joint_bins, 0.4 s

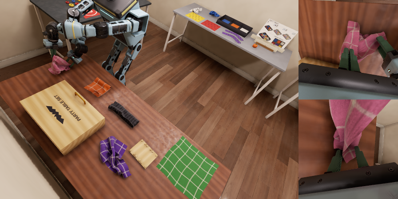R joints 111 -11 -112 59 62 -86 55, 597 17 28, 44 -41 -80, 26 -80 55, 34. L joints 120 -3 -97 39 88 -77 -54, 695 20 158, 25 -1 -97, -96 13 -25, 2. Torso joints 401. Base. Camera 1092 1105 1005, -57 -30 -76, -64 75 19

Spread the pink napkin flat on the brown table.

127 127 128 127 128 128 128 64 128 128 128 128 128 128 128 0 128 128 128 128
